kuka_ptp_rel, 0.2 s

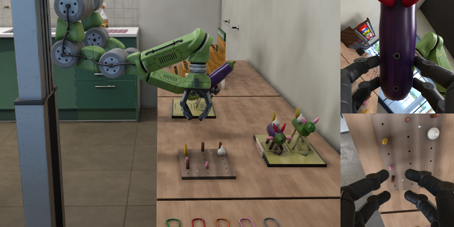R joints 12 -10 76 45 112 148 113, 499 -317 175, -4 -12 -99, 99 -13 -3, 22, tips 19 -19 146, 18 19 147, -18 18 147, -18 -19 147. L joints -3 9 37 25 144 -103 63, 566 -60 229, 15 -94 32, -63 16 76, 43, tips 19 28 146, 18 -30 146, -18 -31 146, -18 28 146. Torso joints 778. Base. Camera 357 -1936 646, 3 96 -27, 100 -3 0

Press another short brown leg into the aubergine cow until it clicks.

R: PTP_REL {A1 0.26, A2 2.21, A3 -7.60, A4 0.64, A5 -5.68, A6 -3.81, A7 10.37}
R: GRIP(22.4)
L: PTP_REL {A1 0.03, A2 -0.40, A3 -1.31, A4 2.82, A5 -0.43, A6 0.62, A7 -13.76}
L: GRIP(28.0)
